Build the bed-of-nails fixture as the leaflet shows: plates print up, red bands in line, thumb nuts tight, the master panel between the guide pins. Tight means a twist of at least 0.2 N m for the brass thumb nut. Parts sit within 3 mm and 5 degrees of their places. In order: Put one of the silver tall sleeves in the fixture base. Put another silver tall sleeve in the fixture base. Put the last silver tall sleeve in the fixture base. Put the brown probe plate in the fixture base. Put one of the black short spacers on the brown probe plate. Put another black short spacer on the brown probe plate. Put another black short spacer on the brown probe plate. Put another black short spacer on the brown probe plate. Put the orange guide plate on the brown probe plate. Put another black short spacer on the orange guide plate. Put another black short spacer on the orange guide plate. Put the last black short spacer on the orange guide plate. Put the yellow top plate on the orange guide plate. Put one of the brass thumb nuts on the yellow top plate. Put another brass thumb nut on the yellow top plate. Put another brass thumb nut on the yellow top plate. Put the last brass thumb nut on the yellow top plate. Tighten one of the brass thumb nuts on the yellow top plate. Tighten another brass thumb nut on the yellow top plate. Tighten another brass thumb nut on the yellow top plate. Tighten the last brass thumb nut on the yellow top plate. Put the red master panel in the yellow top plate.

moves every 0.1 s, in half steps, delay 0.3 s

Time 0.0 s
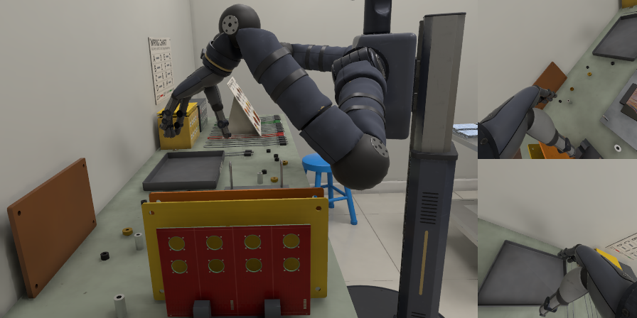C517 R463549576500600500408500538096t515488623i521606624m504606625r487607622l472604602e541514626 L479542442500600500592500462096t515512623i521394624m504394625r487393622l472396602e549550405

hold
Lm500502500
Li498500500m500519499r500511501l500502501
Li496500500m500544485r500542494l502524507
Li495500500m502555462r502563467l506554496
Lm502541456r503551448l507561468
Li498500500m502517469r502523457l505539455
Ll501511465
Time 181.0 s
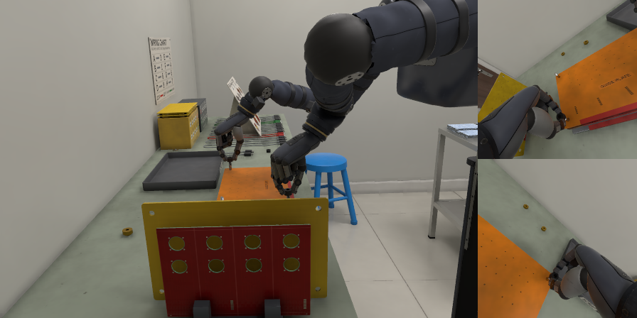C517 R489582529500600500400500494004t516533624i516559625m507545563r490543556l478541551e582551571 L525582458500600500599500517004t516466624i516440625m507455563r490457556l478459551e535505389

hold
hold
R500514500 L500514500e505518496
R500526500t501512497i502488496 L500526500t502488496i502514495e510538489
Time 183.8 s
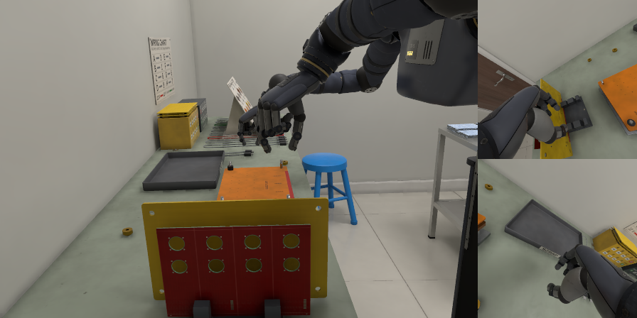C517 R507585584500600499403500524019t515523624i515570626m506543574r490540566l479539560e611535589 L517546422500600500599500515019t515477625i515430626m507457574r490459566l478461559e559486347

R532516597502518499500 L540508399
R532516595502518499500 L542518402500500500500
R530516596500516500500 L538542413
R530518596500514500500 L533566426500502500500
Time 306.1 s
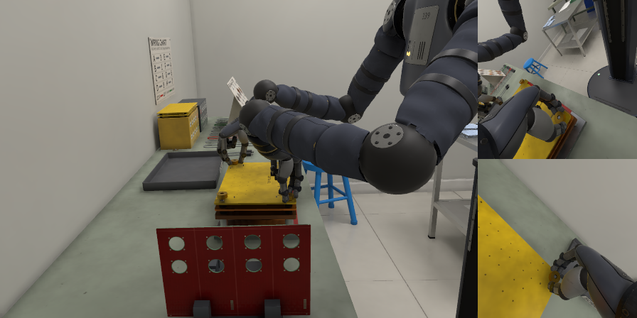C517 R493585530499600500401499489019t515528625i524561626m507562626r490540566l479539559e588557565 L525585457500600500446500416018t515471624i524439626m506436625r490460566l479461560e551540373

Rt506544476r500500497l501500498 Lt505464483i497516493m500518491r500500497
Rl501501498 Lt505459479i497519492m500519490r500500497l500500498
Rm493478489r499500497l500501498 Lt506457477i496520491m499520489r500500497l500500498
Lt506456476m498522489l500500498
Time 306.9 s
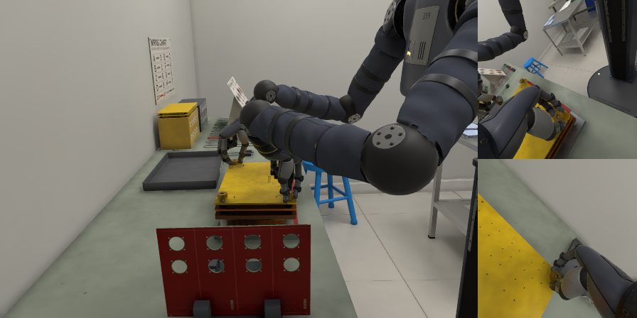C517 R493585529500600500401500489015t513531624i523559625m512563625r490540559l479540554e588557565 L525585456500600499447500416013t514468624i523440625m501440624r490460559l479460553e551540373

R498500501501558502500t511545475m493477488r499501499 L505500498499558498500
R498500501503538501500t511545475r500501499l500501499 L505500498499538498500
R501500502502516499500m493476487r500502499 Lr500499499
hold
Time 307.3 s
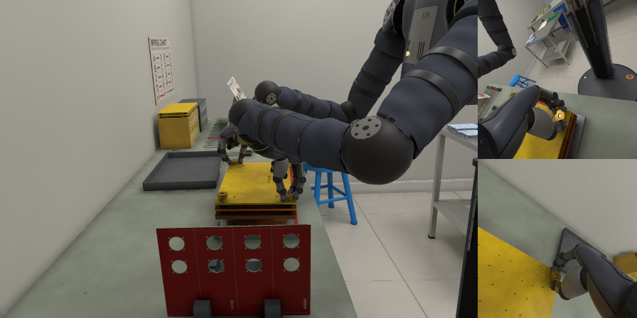C517 R493585530500600499402500522015t513530624i525558625m511563625r490541557l478541552e587561558 L524585457499600500422499438012t518468624i531443624m508439624r490459557l479459551e547538379

hold
Rt507527490i497490496m497486494 Lt500474490i491513495m498511496
R498500501t500503500i500499500m501498500r500499500 Lt500497500i499501500m500501500
Rt499499500i500501500m502501500 Lt500501500i501499500m500499500
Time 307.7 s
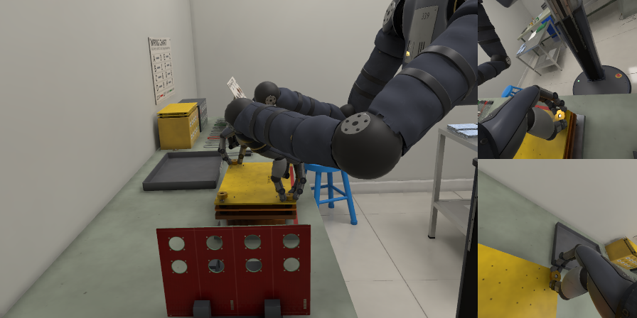C517 R493585530500600500406500533015t513531624i525558625m509563625r490543556l478542551e586562553 L524585458500600500416500446012t518468624i531443624m508439624r490458556l478459551e544537382

Rt499498500i500502500m502503500 Lt500502499i502498499m501498499
Rt500498499i500503499m502504499 Lt500502499i502497499m501496499
Rt500494499i500507500m501507500r500499502l500499501 L503500497500502500500t500505499i501492500m501493500r500501502l500501502
Rt501494499i500510500m498505500r500499504l501498505 Lt498508500i498489501m500489501r500501504l500501503
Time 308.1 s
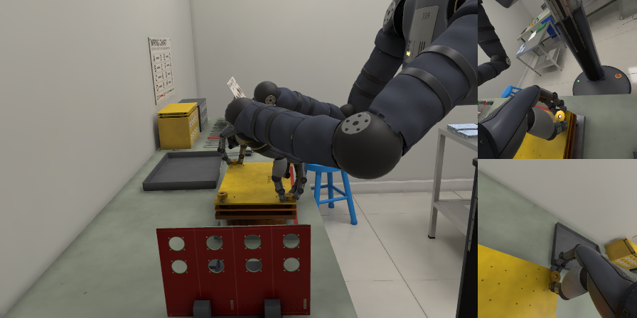C517 R492585530500600500406500533020t513528625i525560625m510565625r490542556l478542551e586562553 L525585457500600500415500447016t518471625i531442624m507438625r490458556l478459551e544537382

Rt502496500i499507501m497502500r500497505l500499503 Lt498506500i495491501m499493501
Rt502500500m496499500r500499506l501498505 Lt498502500i494495501m498498500r500501506l501501505
Rl500499504 Li495498501
Rt501502500r500501503 Lm499502500r500501505l501501504
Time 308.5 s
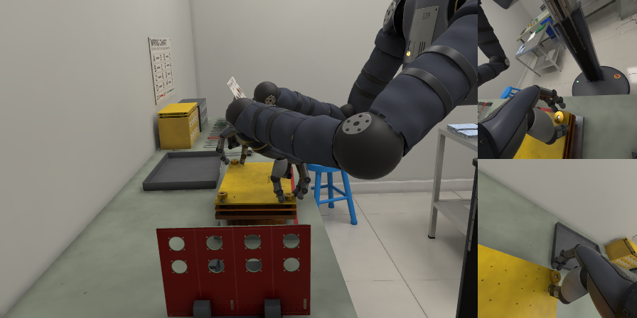C517 R492585530500600500406500534033t513522624i525568625m510571625r490541559l478540554e586562553 L525585457500600500415500447033t517477624i531432624m508428625r490459559l478460553e544537382

Rm499500500r500500502l500500502 L500498500i498500500r500500502l500500502
R500500500500482500500r500500502 L500486500r500500502l500500502
R500500500500448500500l501500501 L500466500e489482494
R503500501500422500500r500500501 L500460500
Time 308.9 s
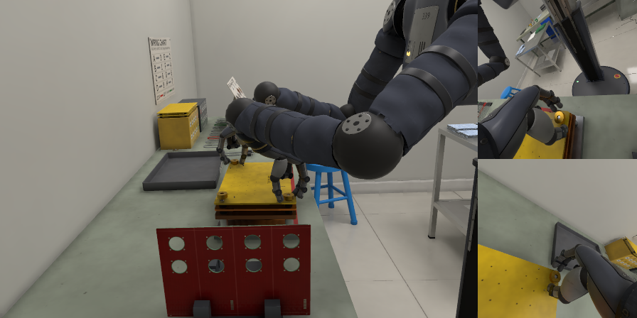C517 R492585530500600500406500534032t515523624i524570625m507570625r490540564l478539558e586562553 L525585457500600500415500447035t516478624i525428626m506428625r490460565l479461558e544537382

R501500502498412501500
R501500502498410501500 L500494500
R500500500500410500500
R500500500500410500500
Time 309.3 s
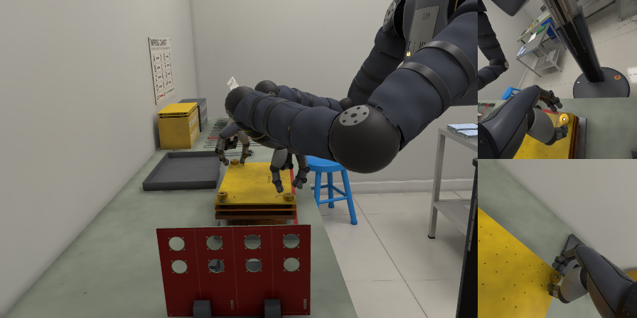C517 R493585530500600501400500491031t516524624i524570625m506570625r490540566l479539559e587559562 L525578457500600500415500447034t516478624i524429625m506429625r490460566l479461560e543534381

R502500499497410499500i500496499
R505500498497410499500t500502500m500499500 L502500499
R511500495499408498500t500508499i501490499m500496499r500500498l500500499
R516498491498424496500t501517495i502484497m500492497r500500497l500500497
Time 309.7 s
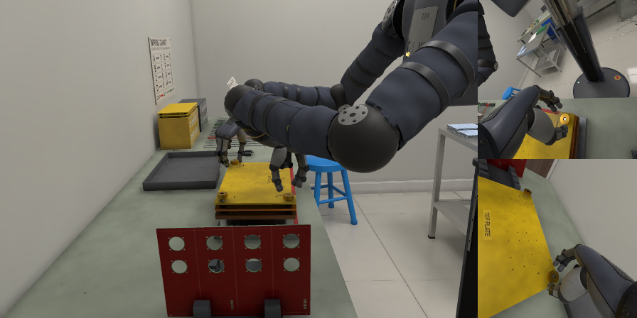C517 R492585530499600501428500431034t515524624i522577626m506570625r490540566l479539559e583549573 L525578457500600500415500447034t516478624i524429625m506429625r490460566l479461560e543534381

R519498489498458496500t503529489i503477495m500486494r500500497
R521500493498484496500t504536482i502473492m499482492r500500497l501500497
Ri499482494m499486494r500500497l501501498
Rt507520489i499486495m499489496r500500497l501501498
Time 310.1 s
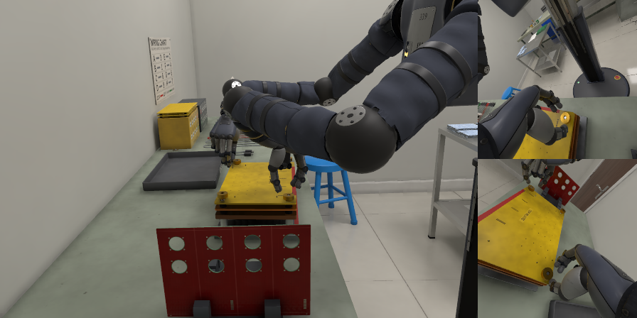C517 R490585530498600500474500403017t515535622i520571625m506564623r490540564l479539557e571542572 L524579457500600500415500447034t516478624i524429625m506429625r490460566l479461560e543534381

Rt506517491m500489496r500500497l500500498
R509498500501516497500t506514493i499489496m500490497l500500498
R510500502501550497500t505510496i499492498m501492498r500501497l500500498
R510500502500578500500t504504499i499495499m501494499l500501498
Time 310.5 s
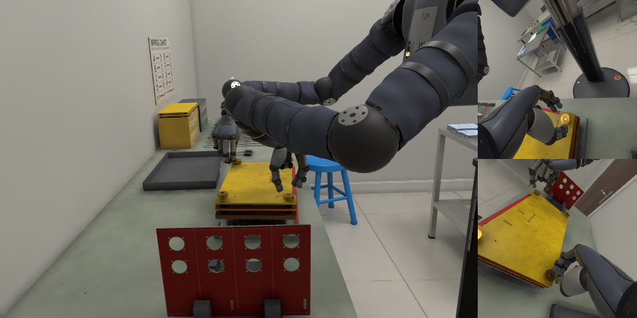C517 R491585530499600500478499403000t513551616i522557622m505556621r490540560l479540554e571542571 L525579457500600500415500447034t516478624i524429625m506429625r490460566l479461560e543534381

R509500500500588500500t503498502i500498500m501496500e560528512
R509500500499590498500t503494504i500500501m500497501r499501499l500501499e552532499
R511500500499590498500t502479507i501506502m500505502r500500506l501499505e542534486
R512502497500590500500t503475508r500499507l500498506e533540470
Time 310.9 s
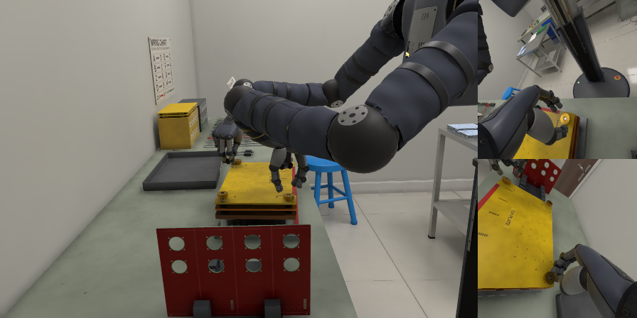C517 R491585530499600500440500420000t513552617i522556623m506557623r491541557l479541552e577545574 L525579457500600500415500447034t516478624i524429625m506429625r490460566l479461560e543534381

R512502497500590500500t504471508i501504501e521544453
R512502497500590500500t505462507i500507500m500506500e510546439
R514504496499590498500t506455505i500508500m500508500r500500502l500500502
R515504493499572498500t506452504
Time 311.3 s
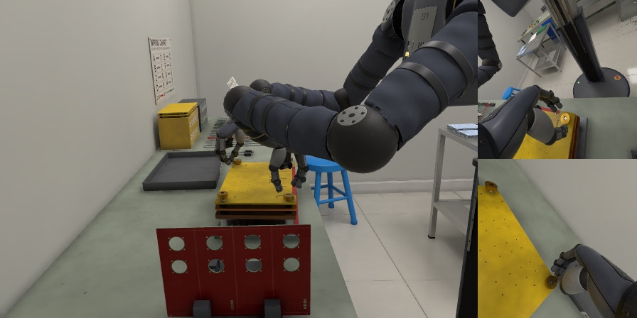C517 R491585530499600500403499476000t512550618i523561625m506562625r490540563l479539557e586552571 L525579457500600500415500447034t516478624i524429625m506429625r490460566l479461560e543534381

R517504488501536497500t507452503r500500502
R518506487501498497500t506454503
R518512487500466496500t504456502
R517518490500448496500t502458502
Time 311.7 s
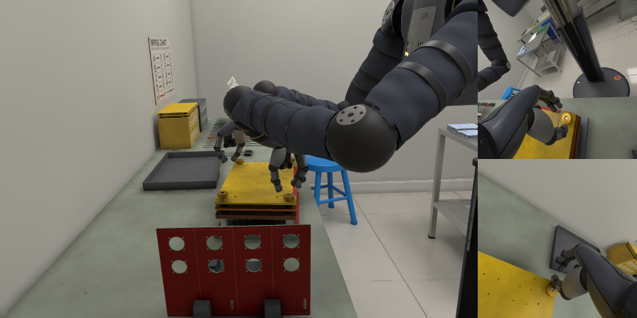C517 R490584532498600500405498532015t516539620i523569625m506569625r490540565l478539559e585560557 L524579457500600500415500447034t516478624i524429625m506429625r490460566l479461560e542534381

R503504503500442500500t496499501
R501502502500452500500t494499500i500496500m500495500
R498498501500476500500t495504500
R499498498500492500500t497503500i500496500m500495500
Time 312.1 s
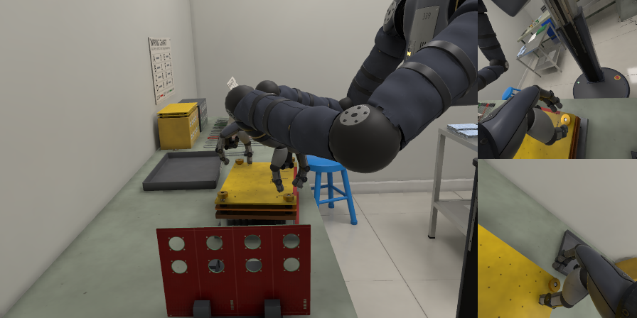C517 R493585530500600500400500505058t521497623i523569625m506570625r490540566l478539559e587559561 L525578457500600500415500447034t516478624i524429625m506429625r490460566l479461560e543534381

Rt498506500i500496500m500495500
Rt499507500i500496500m500495500
Rt500507500i500496500m500495500
Rt500508500i500496500m500495500
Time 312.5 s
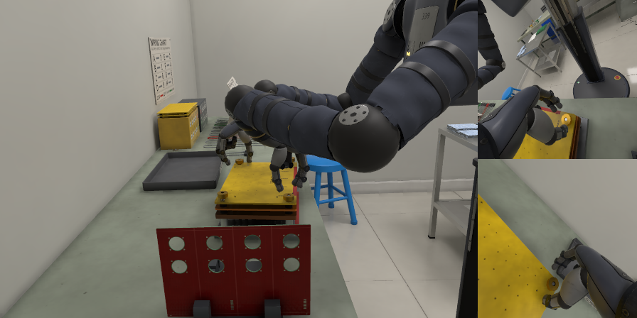C517 R492585530500600500401500488047t515503624i523565625m506565625r490540566l478539559e587555567 L525578457500600500415500447034t516478624i524429625m506429625r490460566l479461560e543534381

Rt500508500i500496500m500495500
Rt500503500i500496500m500495500
Ri500496500m500495500
Ri500496500m500495500
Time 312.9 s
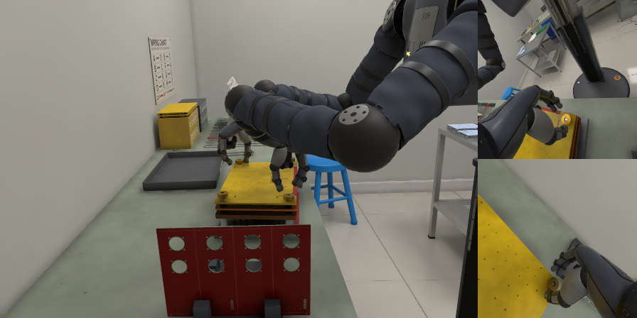C517 R492585530500600500401500488033t515511624i524560625m506558625r490540566l478539559e587555567 L525578457500600500415500447034t516478624i524429625m506429625r490460566l479461560e543534381

Ri500495500m500496500
R500500500i500495500
Rt500509500i500499500m500499499
Rt501523497i498494497m499493496r500501498l501500499
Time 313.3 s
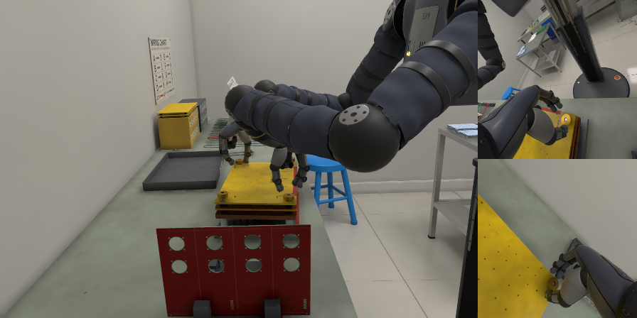C517 R493585530500600500401500489027t515512624i524555625m506552625r490540566l478539559e587555567 L525578457500600500415500447034t516478624i524429625m506429625r490460566l479461560e543534381

Rt503538490i497488493m498486491r500500497l501500497
Rt505549481i496482490m498482488
Ri497486492r500500497
Rt503548481i496484492m497479487r500500497l500500498
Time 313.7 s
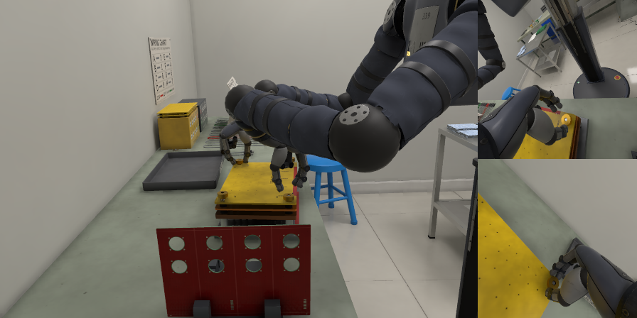C517 R493585530500600500401500489018t515516624i522549624m506549624r490540565l479539558e587555567 L525578457500600500415500447034t516478624i524429625m506429625r490460566l479461560e543534381

Rl500501498
Rr500500497l500501498
Rl500501498
Rt503548480r500501497l500501498
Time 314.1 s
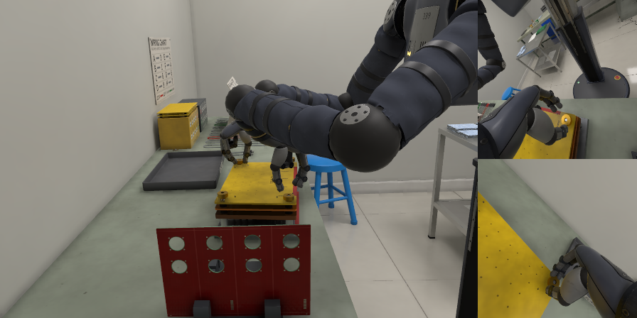C517 R493585530500600500401500488015t516518624i522548623m506548624r491540561l479539555e587555567 L525578457500600500415500447034t516478624i524429625m506429625r490460566l479461560e543534381

hold
hold
Rm497479486r499501499l500501498 L496502502
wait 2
Rt502548480r500501499 L497500499
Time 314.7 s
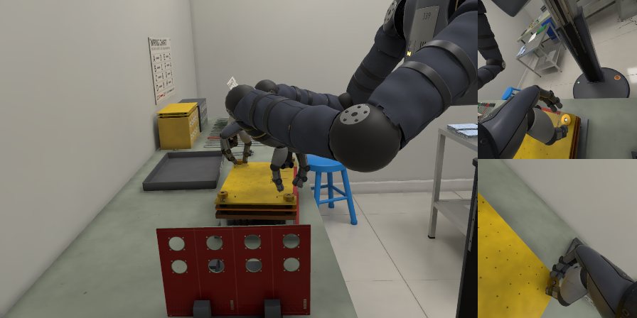C517 R493585530500600500401500488015t516518624i522547623m506548624r491541557l479541552e587555567 L525578457500600500415500447034t516478624i524429625m506429625r490460566l479461560e543534381

hold
R496500500499504503500
R496500500498524501500
R496500500500546500500
R495500498500556500500i496486492m497478484r500501500
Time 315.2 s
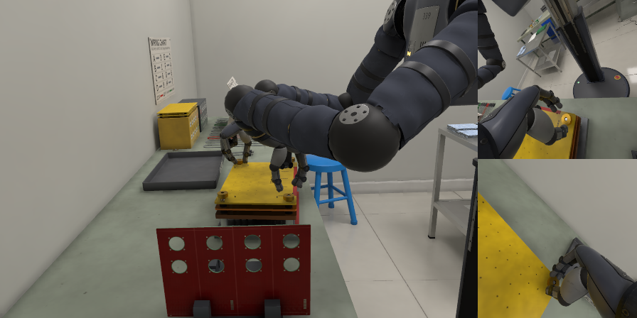C517 R493585530500600500401500489015t516518624i522547623m506548625r490542556l478542551e587555567 L525578457500600500415500447034t516478624i524429625m506429625r490460566l479461560e542534381

R495500498500558500500
R495500498500538500500t510548481i497489494m497476483
R497500497500514500500t513547481i497491495m497475482
R497500497500504500500t516547481m497474481
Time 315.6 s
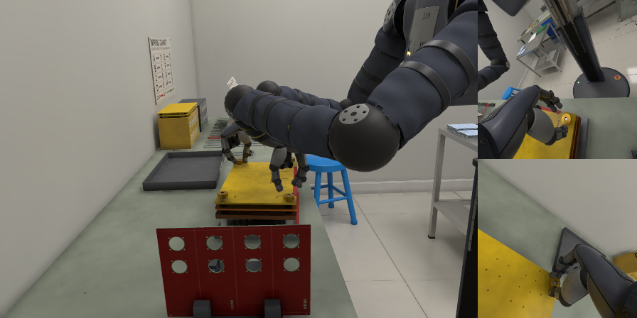C517 R493585530500600500402500522014t509518624i522545622m506550626r490543556l478542550e587559560 L525578457500600500415500447034t516478624i524429625m506429625r490460566l479461560e542534381

hold
hold
R497500497t514542486i499491495m497478485
Rt505516498i500497498m499491495
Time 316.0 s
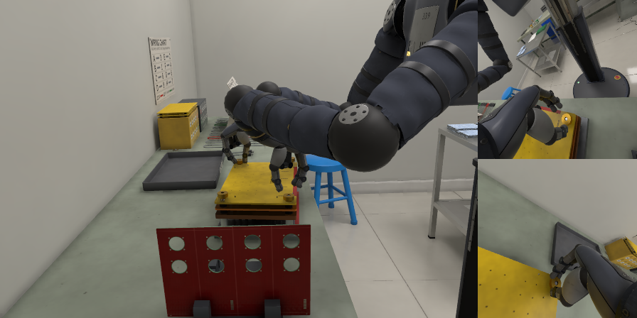C517 R493585530499600500406500533014t507518623i521544622m506550625r490543556l478542550e586561556 L525578457500600500415500447034t516478624i524429625m506429625r490460566l479461560e542534381

Rt500499500i501500500m500501500
Rt500499499i501502500m500502500
Rt501498499i500503500m500503500
Rt501498499i500505500m500504500
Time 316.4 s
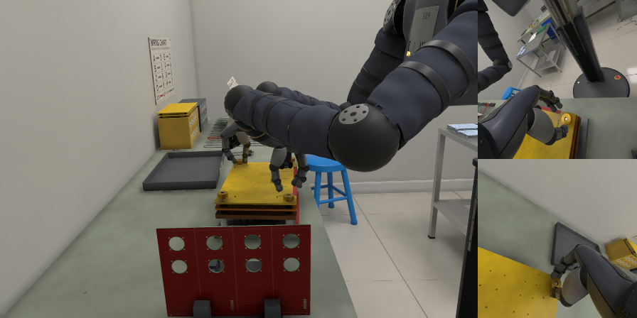C517 R493585530500600500406500533016t506517624i520545622m506550625r490543556l478542550e586561556 L525578457500600500415500447034t516478624i524429625m506429625r490460566l479461560e542534381

Rt505502501i501513502m500514500r500500503l500499501
Rt507506502i502514503m500512500r500500504l500498505
Rt507504502i502516503m500512500r500499504l500498504
R507500501t506500500i502514501m500510500r500497506l501499506
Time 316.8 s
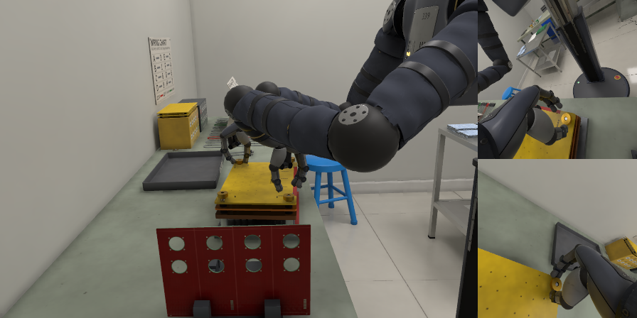C517 R493585530500600500406500533023t507514623i521549622m506554625r490543556l478542551e585561555 L525579457500600500415500447034t516478624i524429625m506429625r490460566l479461560e542534381

R514500502t506501500m500507500r500497504
R518500505t503500500i501506500r500498503l501500504
R518500505500496500500t500503500r500500502l500500502
R512500503500468500500t499503500
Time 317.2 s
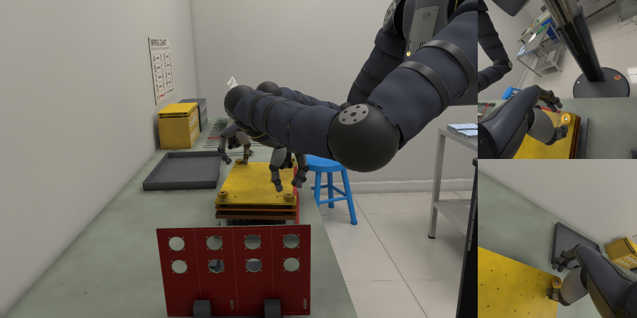C517 R494585530500600500406500533038t514516624i523568625m506570625r490541563l479539556e586561556 L525579457500600500415500447034t516478624i524429625m506429625r490460566l479461560e542534381

R505500502500434500500t499504500
R501500502500418500500t499503500r500500501
R499500503500420500500
R501500502500448500500t499502500
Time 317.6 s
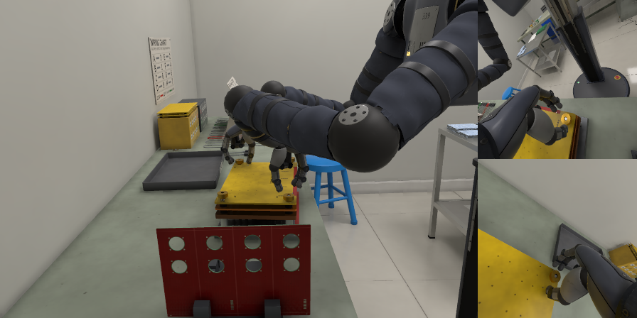C517 R497585530500600500401500517039t516518624i524572625m506572625r490540565l479539559e590561560 L525579457500600500415500447034t516478624i524429625m506429625r490460566l479461560e542534381

R500500500498480501500
hold
R500500500
hold
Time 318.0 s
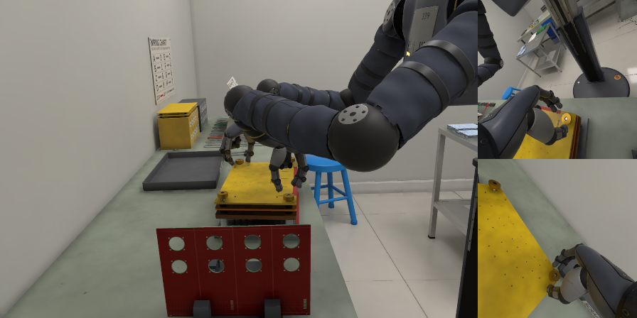C517 R497585531500600500404500471036t515521624i524572625m506572625r490540566l479539559e590553572 L525579457500600500415500447034t516478624i524429625m506429625r490460566l479461560e542534381

Rt500499500
hold
R500502500
hold
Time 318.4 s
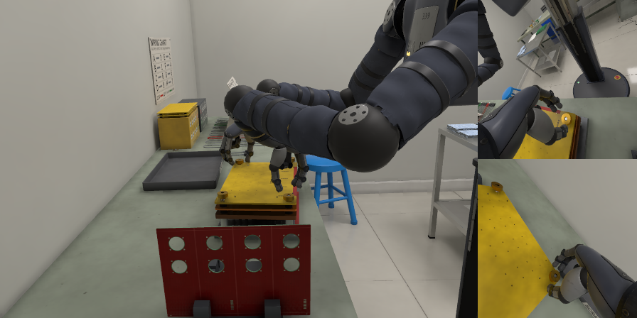C517 R497585531500600500405499470035t515522624i524572625m506572625r490540566l479539559e590552572 L525579457500600500415500447034t516478624i524429625m506429625r490460566l479461560e542534381

hold
R502502499
R502502499502500499500t500504500i500496500m500496500
Rt500505500i500495500m500495500
Rm500495500
Rt500504500i500495500m500495500
Rt500504500i500495500m500495500
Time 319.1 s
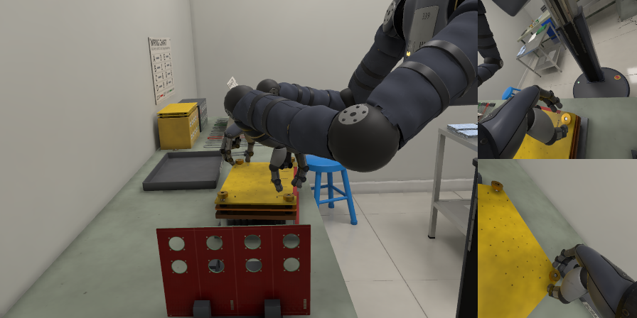C517 R497585531500600500405500470033t515523624i524570625m506570625r490540566l479539559e590552572 L525579457500600500415500447034t516478624i524429625m506429625r490460566l479461560e542534381

Rt500504500i500495500m500495500
R500502500t500505500i500495500m500495500
Rt500505500i499500500m500500499
Rt501506499i499497499m500497499
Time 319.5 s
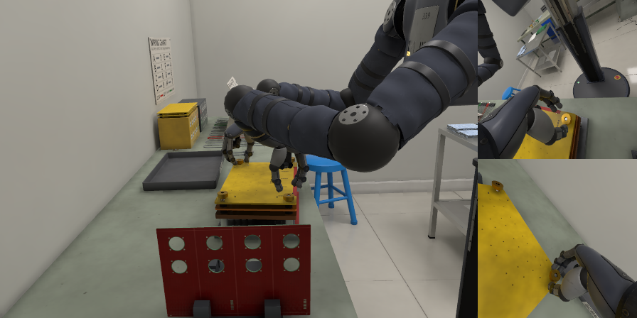C517 R497585531500600500405500470022t515527624i524565625m506565626r490540566l479539559e590552572 L525579457500600500415500447034t516478624i524429625m506429625r490460566l479461560e542534381

Rt502518494i498491497m500491496r500501498l500500498
Rt504528488i498484494m499484493r500500497
Rt504531486i497482493m499483492l501500497
Rt504531486i497482493m499483492r500500497
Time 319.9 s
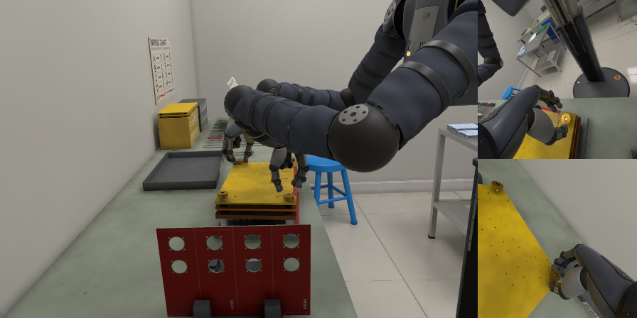C517 R497585531500600500405500470018t515531624i524564626m506563625r490540566l479540559e590552572 L525579457500600500415500447034t516478624i524429625m506429625r490460566l479461560e542534381

Ri497482494r500500497l501501498
Rr500500497l500500498
Rr500500497l500500498
hold
R501502502499504498500r500501497l500501498
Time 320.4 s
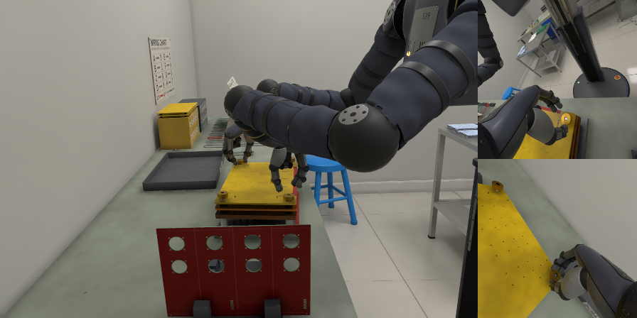C517 R497585531500600500405500470016t514532624i524562625m506562625r490540562l479540556e590552572 L525579457500600500415500447034t516478624i524429625m506429625r490460566l479461560e542534381

R501502502499524498500
R500502500502548499500
R501502502502558499500t506531487r499501499l500501498
R501502502500556500500
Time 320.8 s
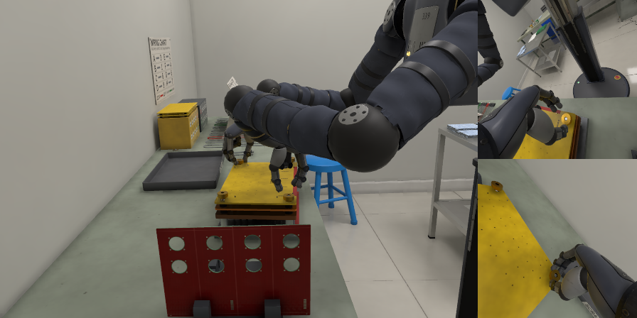C517 R497585531500600500404500471015t514531624i524562625m506562625r491540559l479540553e590553572 L525579457500600500415500447034t516478624i524429625m506429625r490460566l479461560e542534381

R501500502502536499500t511531487i497485494r499501499
R502500504502514499500
Rt516531487m499481491r500501499
hold
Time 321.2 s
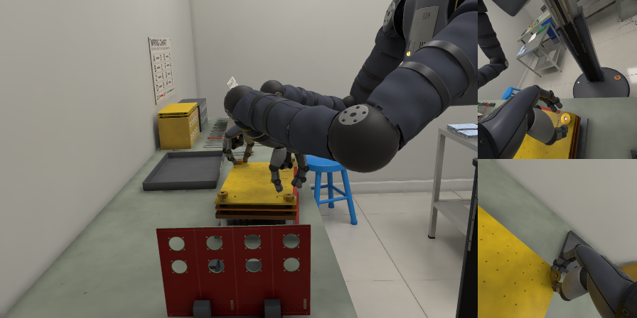C517 R497585530500600499400500508015t508532623i524560625m506563625r490542557l478541551e591558564 L525579457500600500415500447034t516478624i524429625m506429625r490460566l479461560e542534381

Rt513524491i497490496m498485494 L500502500
Rt504509498i499496499m499495498 L501510497
Rt499500500i500501500m499501500r500499500 L502520495
Rt499498500i500502500m500502500 L501522497499500498500
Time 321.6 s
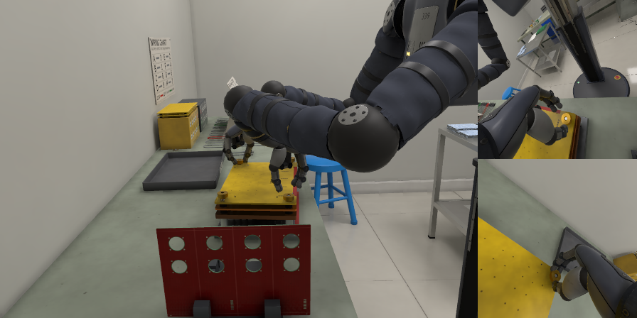C517 R497585530500600500401500514014t508532623i525559625m508563625r490542556l478542551e590559563 L525579457500600500415500447034t516478624i524429625m506429625r490460566l479461560e542534381

Rt500497500i500503500m500503500 L500522500
R500500504t500496500i500503500m500503500 L501518502
R499496503t504492500i500509500m499508500r500499502l501498502 L501512502
R500486500t506494501i498510500m499508500r500499506l500498505
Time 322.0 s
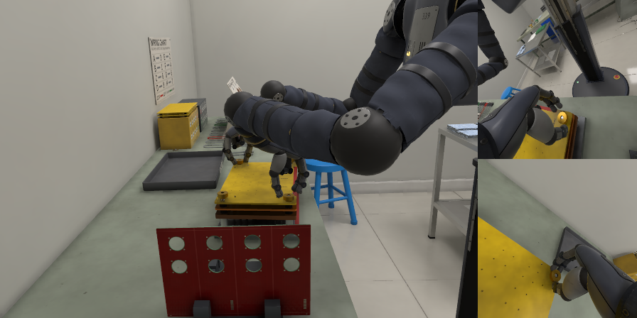C517 R497585530500600500401500514018t507530623i526562625m507565625r490542556l478542551e590559563 L525582456500600500415500447034t516478624i524429625m506429625r490460566l479461560e543535381

R500476500t506496501i498507500m499503500r500499505l500499504 Lt499497500i500504500m500504500
R500470500t504499501i499502500m500499500l500499503 L500500500t499496500i500505500m500505500
R500468500i500499500r500501504l500501503 Li500505500m500505500
R500480500 Lt500497500i500505500m500505500
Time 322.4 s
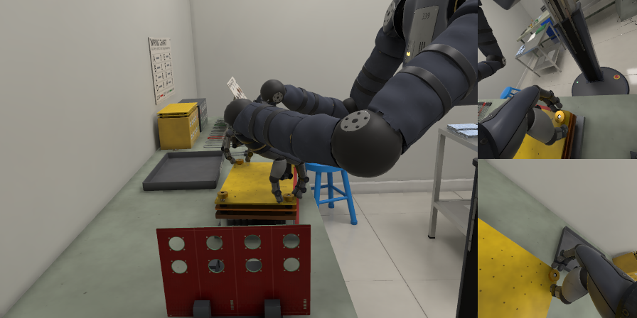C517 R497584531500600500401500514033t510523624i525570625m506573625r490541559l479540553e590559563 L525585456501600499415500447034t516478624i524429625m506429625r490460566l479461560e544536382

Rt501500500l500500503 Lt500497500i500505500m500505500
Rr500500502 Lt500497500i500505500m500505500
Rr500499501 Lt500496500i499500500m500505500
Rr500499501l501500501 Lt500499501i500499500m500499500
